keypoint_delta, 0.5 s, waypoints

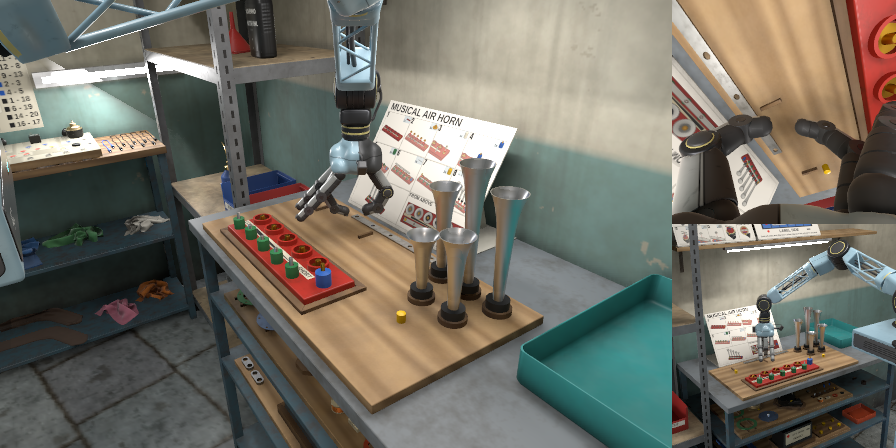R 26 446 1020, -3 100 0, -100 -3 -6, 27, tips 0 -27 158, 30 123 158, 0 24 160, -30 125 157. Base. Camera 523, -2 42 91, 100 4 0

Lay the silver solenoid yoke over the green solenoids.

R576531497488502515494497466t500500500i500502499m500500500r500499500 B500500500
